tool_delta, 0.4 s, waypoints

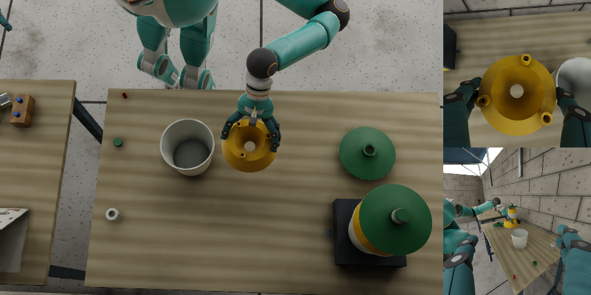R -530 932 699, 81 7 -57, -57 -2 -82, 126, tips 0 -75 146, 12 74 147, -12 74 147. L 28 1130 398, -11 87 -48, -98 0 21, 121, tips 0 70 146, 12 -65 148, -12 -70 146. Base. Camera 1318, -4 95 32, 100 4 0

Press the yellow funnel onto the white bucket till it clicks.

R500500500 L520633501498499505485t500482503i500511502m500516503
